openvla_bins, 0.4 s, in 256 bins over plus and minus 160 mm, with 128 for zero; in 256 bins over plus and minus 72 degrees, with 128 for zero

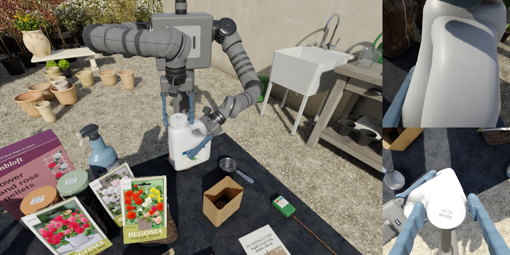R -45 -27 665, 1 81 59, -99 10 -12, 76. L -24 80 757, -75 66 -2, -47 -52 71, 89. Camera 658, 0 -81 -59

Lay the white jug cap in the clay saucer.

128 128 128 128 128 128 75 128 128 128 128 128 128 164
